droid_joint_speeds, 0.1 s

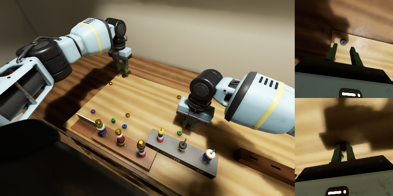R joints 115 10 -95 83 90 -85 75, 500 8 823, -7 0 -100, -2 -100 0, 15. L joints 115 36 -82 43 84 -89 6, 667 418 863, 1 -1 -100, -1 -100 1, 40. Torso joints 367. Base. Camera 199 35 1267, 61 30 -74, 45 -90 0

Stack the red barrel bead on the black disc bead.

[0.00, 0.00, 0.00, 0.00, 0.00, 0.00, 0.00, 0.91, 0.00, 0.00, 0.00, 0.00, 0.00, 0.00, 0.00, 0.63, 0.000, 0.000, 0.000, 0.00]
